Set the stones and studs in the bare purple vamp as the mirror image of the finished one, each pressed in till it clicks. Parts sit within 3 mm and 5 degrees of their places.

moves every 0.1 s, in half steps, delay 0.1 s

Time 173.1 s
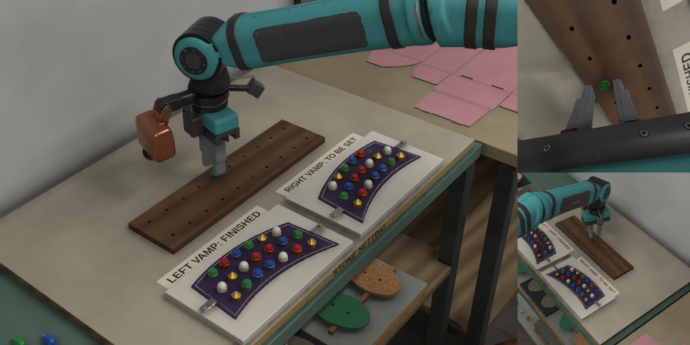C536 R477700534500600500557500418026

hold
hold
hold
R502498501500500500474
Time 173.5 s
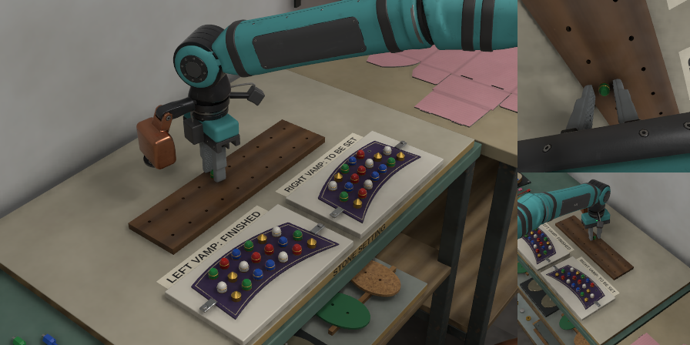C536 R477702534500600500557500418026

hold
hold
hold
R502494499
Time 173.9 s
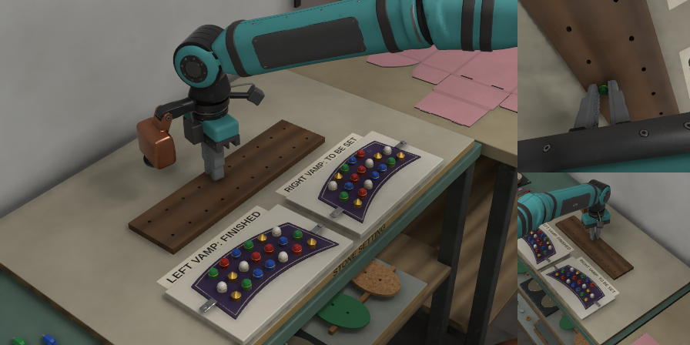C536 R477702534500600500557500418014

R502478499
R506460500
R526446504
R552444509
R590458519
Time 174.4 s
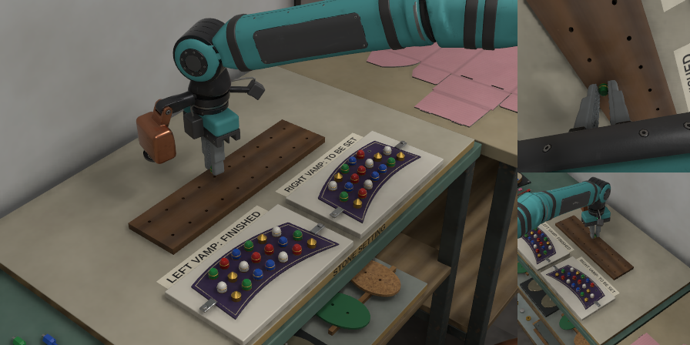C536 R478698534500600500557500418014

R622474526
R645486531
R655494532
R660496531
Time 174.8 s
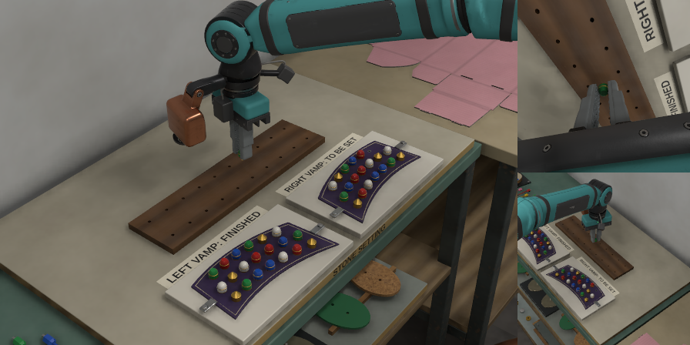C536 R493693538500600500557500418014

R660498531
R660498531
R660498531
R660500531
